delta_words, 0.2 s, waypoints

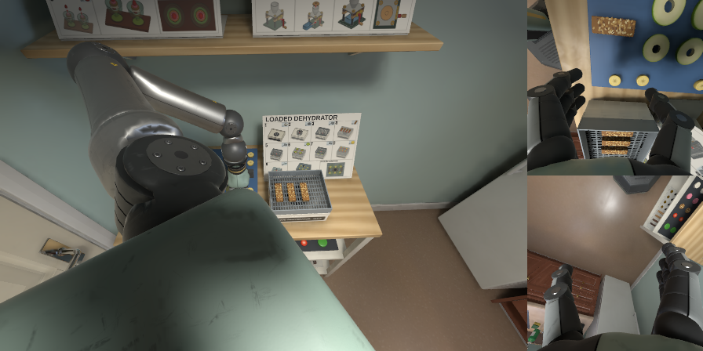R 514 324 -73, 0 100 0, -53 0 85, 126, tips 0 -75 145, 23 74 147, 0 74 147, -23 74 147. L -88 658 428, 0 100 1, -3 -1 100, 91, tips 0 55 145, 23 -54 147, 0 -53 146, -23 -55 146. Base. Head 58 52. Camera 783, 0 79 61, 100 0 0

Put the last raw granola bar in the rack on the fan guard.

R right 0 L left 46 down 23 near 7 tipaway 0 close 1t500500500i500500500m500500500r500501500 B500500500
